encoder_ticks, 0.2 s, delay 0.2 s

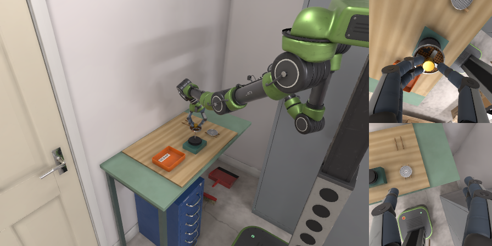R joints 33 -10 133 46 -104 75, 443 -342 1134, 50 -17 -85, -20 -98 8, 126, tips 0 -75 146, 12 74 147, -12 74 147. L joints -22 46 39 30 -113 51, 604 -47 1030, -1 0 -100, -91 -41 0, 26, tips 0 22 145, 12 -21 147, -12 -21 146. Torso joints 812. Base. Camera -57 962 1795, 50 -68 -53, -80 -60 2
2421,1929,3561,2567,867,2899,126,0,-75,146,12,74,147,-12,74,147,1796,2571,2495,2391,767,2629,26,0,22,145,12,-21,147,-12,-21,146,812,0,0,2048

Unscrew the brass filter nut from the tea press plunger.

2421,1929,3561,2568,867,2899,126,0,-75,146,12,74,147,-12,74,147,1796,2571,2496,2387,768,2622,19,0,19,145,12,-17,147,-12,-16,147,812,0,0,2048
